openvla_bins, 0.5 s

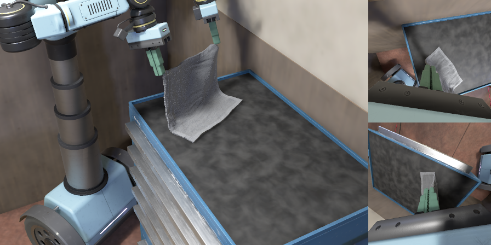R -67 -141 1205, 28 88 38, -83 3 55, 2. L 98 -255 1354, 27 83 49, 3 50 -87, 2. Camera 797, 0 -80 -60

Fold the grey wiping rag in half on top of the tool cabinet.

112 156 166 144 141 139 8 114 157 165 140 113 144 9
